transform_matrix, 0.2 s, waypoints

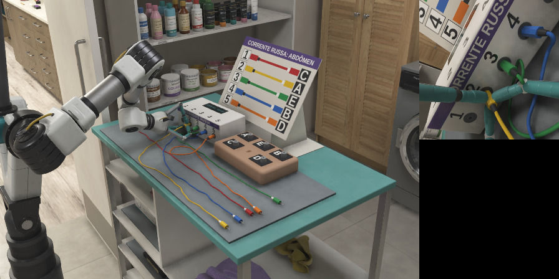R 711 118 39, 93 9 -36, -36 -4 -93, 7, tips 0 -8 164, 8 6 166, -10 7 166. Base. Camera -175 -1384 832, 49 75 -44, 83 -56 -4
matrix: 0.093 -0.360 0.928 0.711 -0.996 -0.036 0.086 0.118 0.002 -0.932 -0.361 0.039; gripper: 0.007; thumb: 0.000 -0.008 0.164; index: 0.008 0.006 0.166; middle: -0.010 0.007 0.166
base: 0.000 0.000 0.000

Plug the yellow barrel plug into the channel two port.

matrix: 0.093 -0.358 0.929 0.719 -0.996 -0.037 0.085 0.118 0.003 -0.933 -0.360 0.039; gripper: 0.010; thumb: 0.000 0.008 0.154; index: -0.013 -0.008 0.151; middle: 0.011 -0.006 0.152
